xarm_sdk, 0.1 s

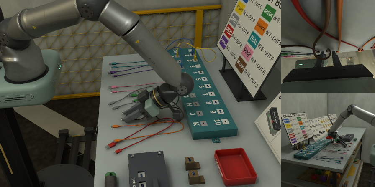R 415 -214 18, -81 12 -57, -15 -99 0, 25. Camera 432 -1041 656, 3 83 -55, 100 -7 -5
arm.set_servo_cartesian([415.1, -214.4, 18.0, -179.9, 55.1, -8.3])
arm.set_gripper_position(194)

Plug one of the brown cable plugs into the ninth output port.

arm.set_servo_cartesian([415.1, -214.5, 15.0, -179.7, 55.2, -8.2])
